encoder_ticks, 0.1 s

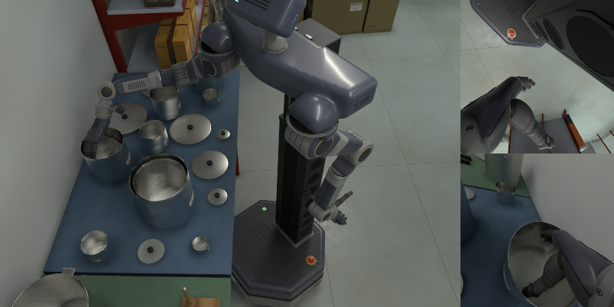R joints 78 52 -69 72 76 -68 -30, 497 -422 932, -6 20 -98, 97 25 0, 96, tips 13 -15 120, 21 120 116, 4 117 117, -12 121 112, -28 115 94. L joints 0 -42 0 60 0 -59 0, -210 193 646, -98 -1 -19, -19 0 98, 96, tips 15 21 118, 21 -115 119, 4 -115 120, -13 -116 117, -28 -113 96. Torso joints 665. Base. Camera 604 682 2051, -32 -55 -77, -82 57 -7
2935,2644,1261,2863,2918,1276,1701,96,13,-15,120,21,120,116,4,117,117,-12,121,112,-28,115,94,2052,1566,2048,2725,2048,1375,2048,96,15,21,118,21,-115,119,4,-115,120,-13,-116,117,-28,-113,96,665,0,0,2048

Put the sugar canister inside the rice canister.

2943,2641,1260,2869,2917,1274,1698,96,13,-40,101,21,130,106,4,130,108,-12,129,106,-31,125,84,2052,1566,2048,2725,2048,1375,2048,96,15,21,118,21,-115,119,4,-116,121,-13,-115,116,-28,-113,96,665,0,0,2048
